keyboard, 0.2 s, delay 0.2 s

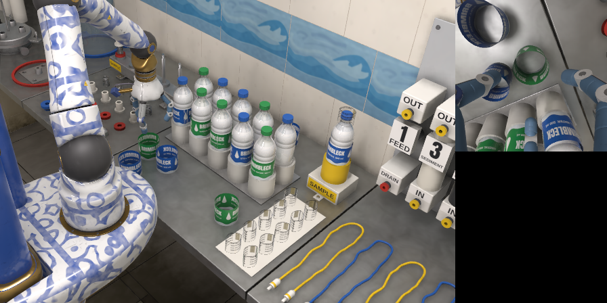R -199 897 1273, 2 100 2, 21 -3 98, 83, tips 0 -49 146, 43 25 147, -43 25 147. Base. Camera 1027, 2 62 78, 100 -4 0

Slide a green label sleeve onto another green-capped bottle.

> a1 f16
